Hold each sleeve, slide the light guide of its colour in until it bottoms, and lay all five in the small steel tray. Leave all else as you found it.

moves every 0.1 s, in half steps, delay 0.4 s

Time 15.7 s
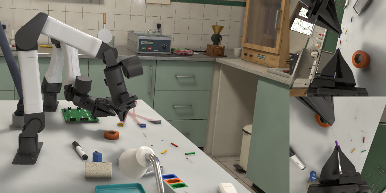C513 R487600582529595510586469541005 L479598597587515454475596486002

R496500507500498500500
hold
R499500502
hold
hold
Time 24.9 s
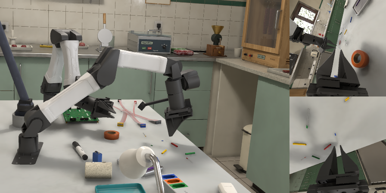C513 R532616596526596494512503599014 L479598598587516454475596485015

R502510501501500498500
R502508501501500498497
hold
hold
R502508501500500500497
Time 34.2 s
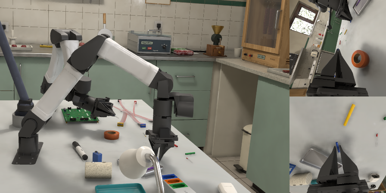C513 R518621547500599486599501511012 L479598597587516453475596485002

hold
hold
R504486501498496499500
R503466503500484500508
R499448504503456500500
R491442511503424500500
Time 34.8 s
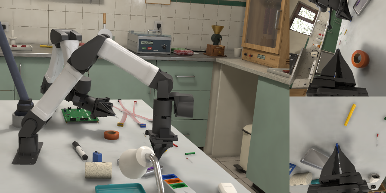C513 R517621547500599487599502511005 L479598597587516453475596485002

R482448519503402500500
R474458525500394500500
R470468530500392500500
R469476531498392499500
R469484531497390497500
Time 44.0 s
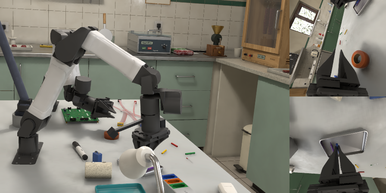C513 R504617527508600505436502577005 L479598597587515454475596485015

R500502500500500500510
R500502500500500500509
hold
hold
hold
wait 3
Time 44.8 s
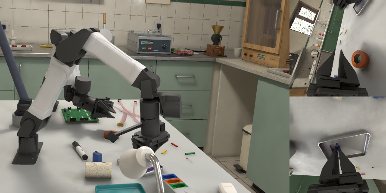C513 R504620527509600505436502577005 L479598597587515454475596485015

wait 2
R501478498500498500500
R507454504500490500500
R533440520498468499500
R560444535497442497500
R587462549497416497500
R601484557495402496500
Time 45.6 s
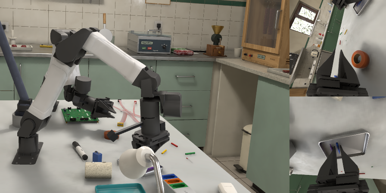C513 R504617527508600505435501576014 L479598597587515454475596485015

R609500560497394495500
R608506562497394495500
R597512558498408496500
R582520551498428496500
R562528539500450497500
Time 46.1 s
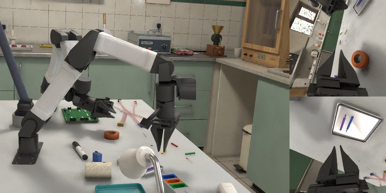C513 R522608536508599507404505529014 L479598597587515454475596485015

R542530528498470499500
R524522515500486500500
hold
hold
hold
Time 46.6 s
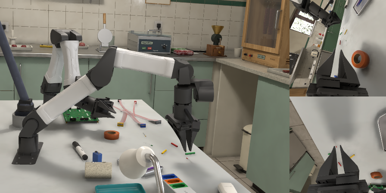C513 R541612548506599510406509468014 L479598597587515454475596485015

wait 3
R500514503499502502500
R502526504
R503532503499504502500
R503532503500504500500
R502526501
R500520500
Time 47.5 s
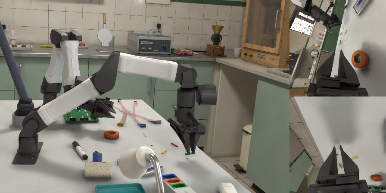C513 R544616549506599509406509466014 L479598597587515454475596485015

R500510500
R500510500
hold
R500508500500502500497
R500508500500502500496
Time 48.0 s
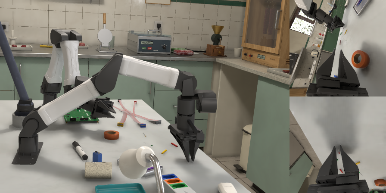C513 R544620550506599509406509467014 L479598597587515454475596485015

R502508501500500500497
hold
R504506501500500500497
hold
R506506502
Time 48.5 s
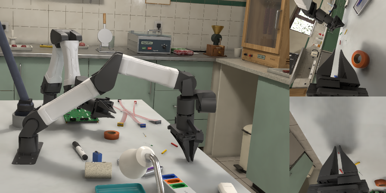C513 R543621549505599509406508468007 L479598597587515454475596485015

hold
hold
R503486503
R500464503501498498500
R486444507503498497500
R473434514501496496500
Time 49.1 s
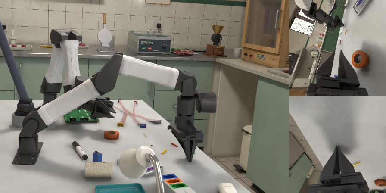C513 R543621549505600509406507468002 L479598597587515454475596485015

R459442521500496494500
R446462527500496494500
R436476532501496493500
R429482534501496493500
R421482538501494493500
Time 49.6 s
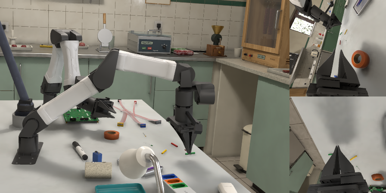C513 R541610551507599509406510467002 L479598597587515454475596485015

R410484542502494491500
R403482547503494490500
R399482548505494488500
R397484552506492490500
R394486555506492492500
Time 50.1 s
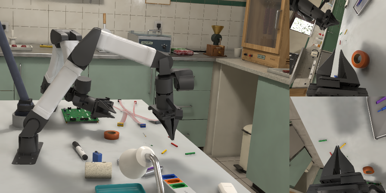C513 R527605558512599510408515463002 L479598597587515454475596485015

R397486557506494492500
R407484558506494492500
R423488558505496494500
R438492555504496495500
R454496548
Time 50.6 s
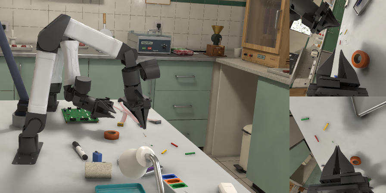C513 R503601570519597516412524459002 L479598597587515454475596485015

R471498538
R485500521
hold
R499500502
hold
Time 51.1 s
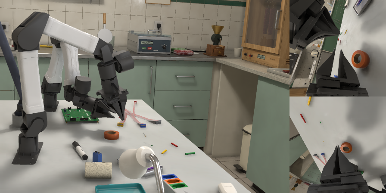C513 R486599584523595520415530456002 L479598597587515454475596485015

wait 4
R494502510
R487502518498502499500
R485502521
R487500518
R493500512500502500500
R498500506
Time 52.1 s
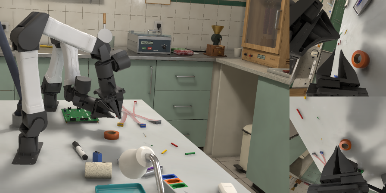C513 R484599587523595520415530456002 L479598597587515454475596485015

R500500503
L498498499500502500497
hold
L500500500500500500497
hold
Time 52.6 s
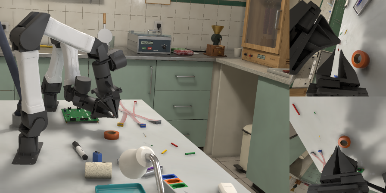C513 R481599590523595520415530457002 L479598597587515454475596485015

L500500500500500500497
hold
hold
L502496501498500499497
hold
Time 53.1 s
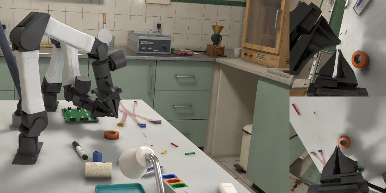C513 R481599590523595520415529457002 L479598597587515454475596485009

hold
R500500500498500499513 L500496500498500499508
hold
R501500498500502500500
hold
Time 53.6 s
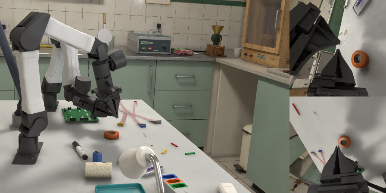C513 R481599591523595520415530457002 L479598597587516453475596486002

hold
hold
R511498483
R527496465
R552500457496500502500
R576508462489500504500
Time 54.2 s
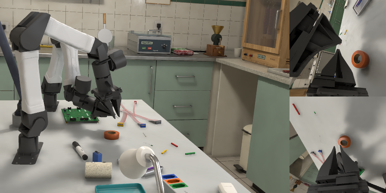C513 R482599590523595519415530457015 L479598597587515453475596486002

R596520479484500507500
R605526497481502510500
R607530506481502513500
R601530507481502513500
R594528506484500513500
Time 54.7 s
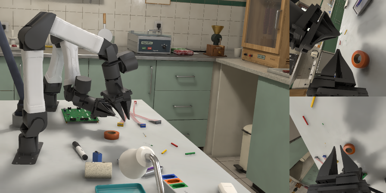C513 R493600583522596515414527456015 L479598597587515453475596486002

R586526504485500511500
R578524503487500510500
R571524502489500509500
R558526502491500508500
R547528503494500508500
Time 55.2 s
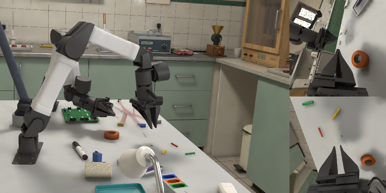C513 R519607585513599500412511455015 L479598597587515453475596486002

R534530503
R527528502
R516518500
hold
hold
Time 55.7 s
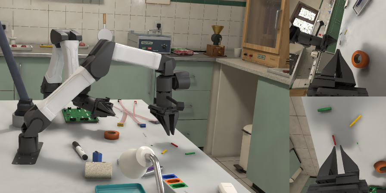C513 R531612586507600494411504454015 L479598597587515453475596486002

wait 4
R500512497499498502500
R500524497
R501530496
R501530496
R501524498499498502500
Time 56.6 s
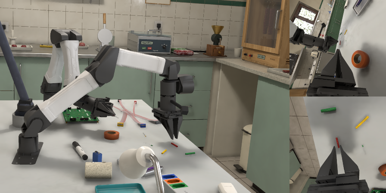C513 R534615586507600494411503454015 L479598597587515453475596486002

R501518498
hold
R503506500498500499500
R503506500498500499497
R503506500500500500496
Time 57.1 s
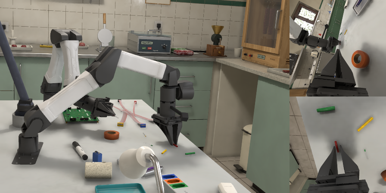C513 R534620585506600493412502453015 L479598597587515453475596486002

R504506501501500498497
hold
R506506502501500498497
hold
hold
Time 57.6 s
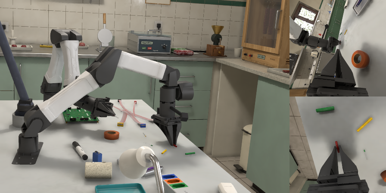C513 R533621585505600492412501453008 L479598597587515453475596486002

hold
hold
R507506501503500497508
hold
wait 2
R506506502
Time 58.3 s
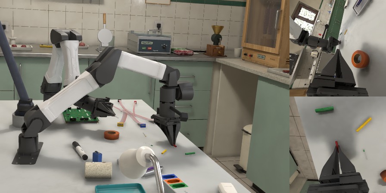C513 R533621585505600492412501453005 L479598597587515453475596486002

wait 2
R506488502501502498500
R505468504503510497500
R497448500507536495500
R485440496511566493500
R471446491514586493500
R461458488515596492500
R453472484516600493500
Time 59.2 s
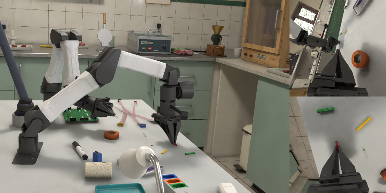C513 R533618585506600493411502455005 L479598597587515453475596486002

R449480483518602494500
R448488485519602495500
R448490485519602495500
R449490486520602498500
R450490484520602498500
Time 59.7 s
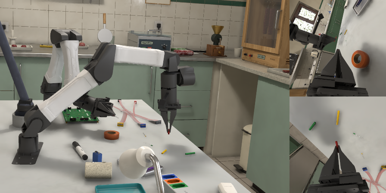C513 R526607583510600499405509529005 L479598597587515453475596486002

R450490484521600500500
R450490484523600501500
R449490486524600502500
R449490486524600502500
R446490483526600503500
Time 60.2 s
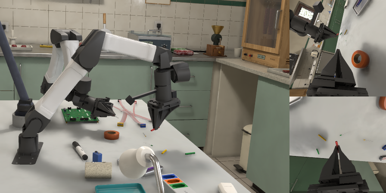C513 R515605579513599505450503587005 L479598597587515453475596486002

R443490486527600505500
R440490494527598505500
R441490502526592506500
R447492516525582505500
R456496528522566505500
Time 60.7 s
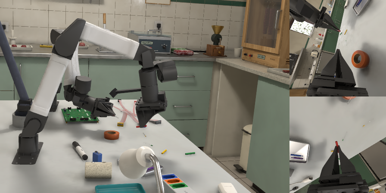C513 R502602575519597511537482591005 L479598597587515453475596486002

R467498533513542503500
R476498532
R486498522
hold
hold
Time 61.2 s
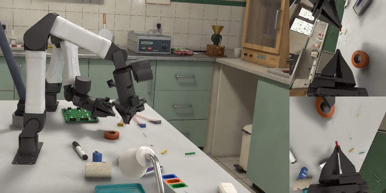C513 R490600577524596515583472548005 L479598597587515453475596486002

hold
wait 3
R499500502506500502500
R498502506509500505500
hold
hold
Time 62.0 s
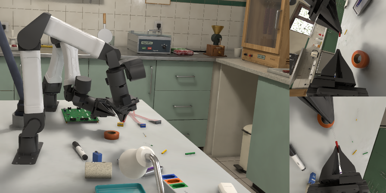C513 R487600582524596516587471541005 L479598597587515453475596486002

R499500502
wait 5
R497502503502498501500
R493502505
R494502508500496500500
R494502508
R495500509500496500500
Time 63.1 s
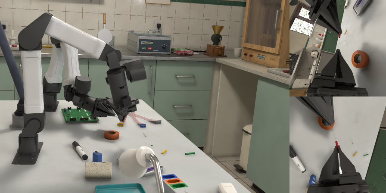C513 R487600583522596520587472540005 L479598597587515453475596486002

R495500509
R495500509
hold
hold
hold
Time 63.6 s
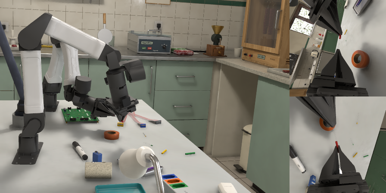C513 R486601584522596519586472542005 L479598597587515454475596486002

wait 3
R494496508504498501500
hold
R495496509
hold
hold
R491498511506496502500
hold
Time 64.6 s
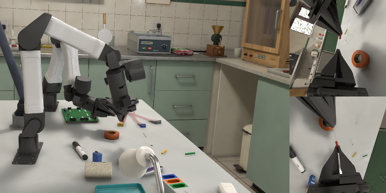C513 R486601584523595519586471543005 L479598598587515454475596485002

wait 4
R492496509506498502500
R494494508
R492494509
R491494511
R491494514504496501500
R490494515
hold
hold
hold
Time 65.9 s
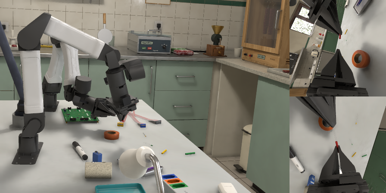C513 R486600584524595518585470543005 L479598598587515454476596485002

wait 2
R491494511
R494492510
R493492512
R491496511
R491498511
R491498511
hold
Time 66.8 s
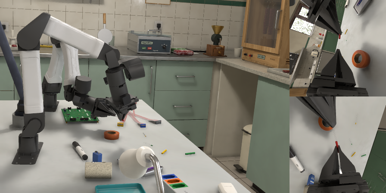C513 R486600585524595519585470544005 L479598598587515454476596485002

R495496509504498501500
hold
R496498505
hold
hold
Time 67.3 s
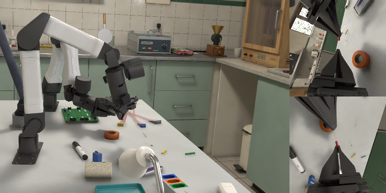C513 R485600586524595520585470544005 L479598597587515454476596485002

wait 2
L501502496
R496498505 L504502493
L506502490
R496500505503498503500 L507502485
R495498506 L508504481
R492498509503498503500 L508504481
R491498511505498504500 L510504482
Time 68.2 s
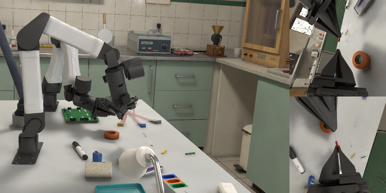C513 R485599586524595521584469544005 L480597597587515454476596485002

R488498514 L510504482
R487498515506496505500 L507504485
R487498515509496505500 L506504490
R486496517 L504504493
L501504493
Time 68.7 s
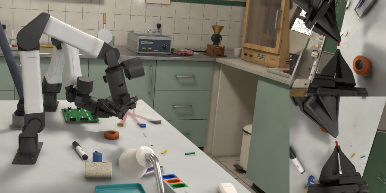C513 R485599586524595520584469544005 L482597593587514453476596484002

R483496514509496508500
R483496511509496508500 L498502493
R484496510508496506500
R487496510 L498502496
hold
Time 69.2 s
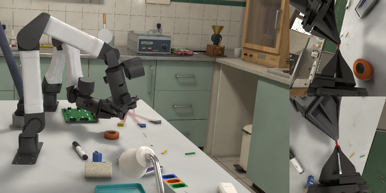C513 R486599586526595519584468544005 L483597591588514454476596485002

hold
L497504497502502501513
hold
R489498507503498505500
hold
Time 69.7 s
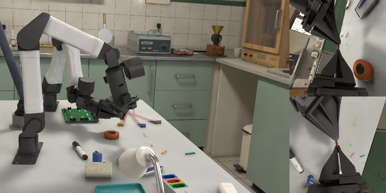C513 R486599586525595519584468544005 L483597591588514454476596485002

hold
hold
hold
hold
hold
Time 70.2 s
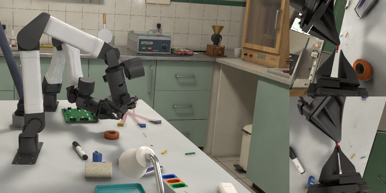C513 R485599587523595521584470544005 L483598591588515454476596485015

L494500500
L490498502
L489496504
L491496505
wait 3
L498498499500500500497
hold
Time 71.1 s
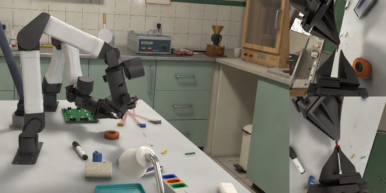C513 R485599587523595521584470544005 L482597592587515454476596485015

hold
hold
hold
L500498500500500500497
hold
L498500499500500500497
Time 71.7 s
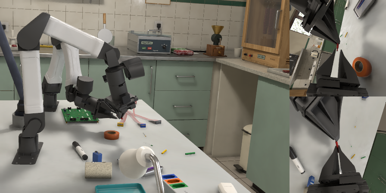C513 R485599587523595521584470544005 L482597592587515454476596486015

hold
L500502500500500500497
hold
hold
L498500499500502500508
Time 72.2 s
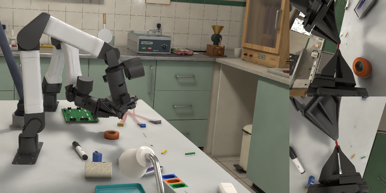C513 R485599586523595521584470544005 L482597592587515454476596485003

hold
hold
hold
hold
hold
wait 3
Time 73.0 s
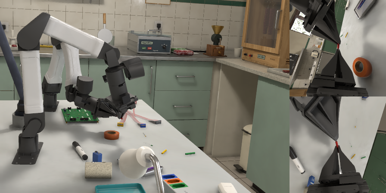C513 R485599586523595521584470544005 L482597592587515454476596485002

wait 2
L500502497
R496500505 L500502494
R495498509504498501500 L499500492
R491498514506498502500 L501500493
R488496514507498504500 L501500493
R484496516508498506500 L499500492
R487496512 L499498492
R489498509506496505500
R489498507
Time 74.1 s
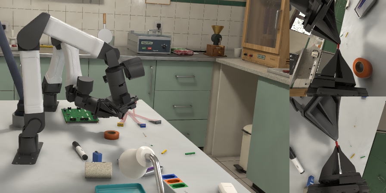C513 R485599586524595520584469544005 L482597592588515454476596485002

R489498507506498505500
L497500495
R491500508
hold
hold
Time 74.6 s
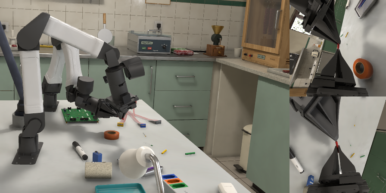C513 R486599586525595520584469544005 L483597591588515455476596485002

L497500495499502502513
hold
hold
hold
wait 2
R504502483500498503500 L496502502
